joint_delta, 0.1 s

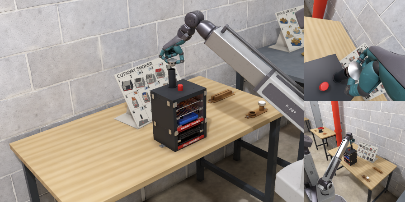R joints -35 125 260 5 -91 -8, 609 432 368, -2 -3 -100, 71 70 -4, 15, tips 16 21 106, 18 69 105, 7 32 73, -8 29 70, -16 29 62. Torso joints 448. Base. Camera -935 1120 959, 85 -32 -41, -37 -93 -6

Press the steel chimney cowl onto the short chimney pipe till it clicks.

R499497497502505501486t503520493i503481490m500500501r500500498l501500502 B500500500
